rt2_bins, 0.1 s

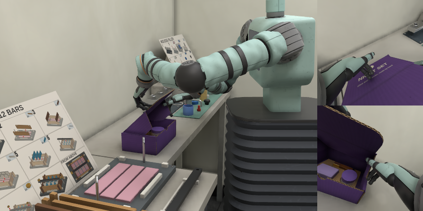R 384 -104 893, 29 27 -92, 85 -51 12, 0, tips 58 74 72, 19 51 98, 4 52 104. L 473 -3 960, -46 -30 -83, -87 32 37, 0, tips 57 -74 72, 19 -50 97, 4 -51 103. Base. Camera 358 1363 1335, 6 -96 -26, -100 -6 -1

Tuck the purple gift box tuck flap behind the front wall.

0 121 131 133 141 141 127 255 128 128 128 128 128 128 128 128 128 128 128 128 128 128 128 255 128 128 128 128 128 128 128 128 128 128 128 128
